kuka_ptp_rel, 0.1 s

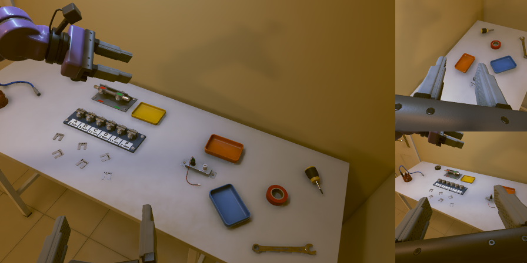R joints 142 65 68 141 94 21 14, 378 -3 1231, 40 87 -28, 92 -39 8, 94. L joints 137 93 67 124 65 60 -17, 540 344 1196, 86 -24 -45, -41 -85 -34, 45. Torso joints 748. Camera 369 -190 1586, 40 55 -73, 85 -52 7

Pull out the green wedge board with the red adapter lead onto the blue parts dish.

L: PTP_REL {A1 -1.68, A2 -2.33, A3 -1.87, A4 -3.11, A5 3.63, A6 -1.84, A7 -2.77}
L: GRIP(32.5)
